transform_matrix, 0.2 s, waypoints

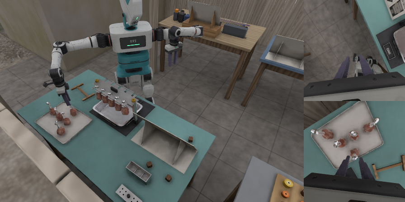R 419 -548 145, 0 0 -100, -100 -7 0, 39. L 341 269 300, 0 0 -100, 33 -94 0, 38. Base. Camera 1490 -156 1091, -69 16 -70, 23 97 -1
right matrix: 0.073 -0.997 -0.003 0.419 -0.997 -0.073 0.001 -0.548 -0.001 0.003 -1.000 0.145; gripper: 0.039
left matrix: 0.943 0.332 -0.002 0.341 0.332 -0.943 0.000 0.269 -0.002 -0.001 -1.000 0.300; gripper: 0.038
base: 0.000 0.000 0.000

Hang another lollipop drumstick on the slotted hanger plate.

right matrix: 0.072 -0.997 -0.001 0.418 -0.997 -0.072 0.001 -0.548 -0.001 0.001 -1.000 0.129
left matrix: 0.943 0.333 -0.002 0.341 0.333 -0.943 0.000 0.269 -0.002 -0.001 -1.000 0.300
